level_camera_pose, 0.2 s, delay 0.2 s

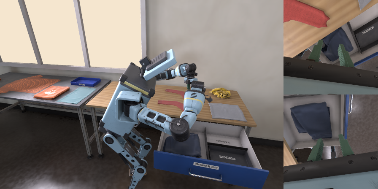R 326 609 909, -1 100 0, -12 0 -99, 41. L 416 615 1300, 9 99 -10, 50 -13 -86, 41. Base. Camera 1031, -1 44 90, 100 3 0
R582652477499600500488500401041 L604654575509599490550487414041 B500500500

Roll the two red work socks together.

B524532613
